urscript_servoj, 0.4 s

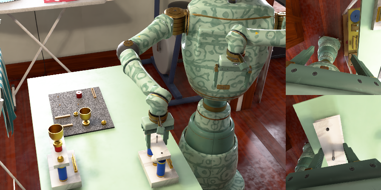R joints 90 42 -92 74 118 -100 43, 562 -301 142, 0 0 -100, 34 -94 0, 56. L joints 112 11 -92 108 139 -104 129, 349 -16 282, 0 0 -100, 0 -100 0, 110. Torso joints 373. Base. Camera 1662 -314 1139, -82 -3 -58, -5 100 1
servoj([1.5638, 0.7283, -1.6065, 1.2850, 2.0672, -1.7484, 0.7498]) # right
rq_move(126) # right
servoj([1.9566, 0.1954, -1.6024, 1.8921, 2.4229, -1.8211, 2.2560]) # left
rq_move(0) # left
set_torso([0.373])
set_base([0.000, 0.000, 0.0000])

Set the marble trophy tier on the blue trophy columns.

servoj([1.5386, 0.7238, -1.6042, 1.2745, 2.0424, -1.7225, 0.7340]) # right
rq_move(149) # right
servoj([1.9568, 0.1957, -1.6023, 1.8937, 2.4226, -1.8206, 2.2570]) # left
set_base([0.000, 0.000, -0.0002])
